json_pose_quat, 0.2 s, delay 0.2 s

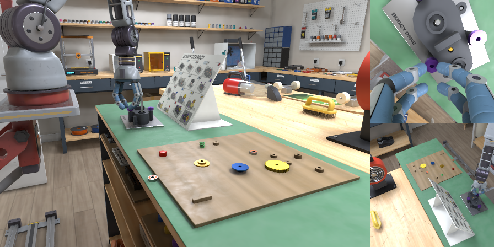R 502 113 79, -4 -8 -100, 82 -57 2, 14, tips 18 -15 146, 18 15 147, -18 15 147, -18 -15 147. Base. Camera 287 -894 289, 40 88 -27, 91 -41 0
{"arm": {"position": [0.502, 0.113, 0.079], "rotation": [0.029, 0.886, 0.462, -0.035], "gripper": 0.014, "thumb": [0.018, -0.015, 0.146], "index": [0.018, 0.015, 0.147], "middle": [-0.018, 0.015, 0.147], "ring": [-0.018, -0.015, 0.147]}, "base": [0.000, 0.000, 0.000]}

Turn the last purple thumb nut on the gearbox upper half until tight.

{"arm": {"rotation": [0.030, 0.887, 0.460, -0.035], "gripper": 0.004, "thumb": [0.018, -0.010, 0.146], "index": [0.018, 0.009, 0.147], "middle": [-0.018, 0.010, 0.147], "ring": [-0.018, -0.010, 0.147]}}
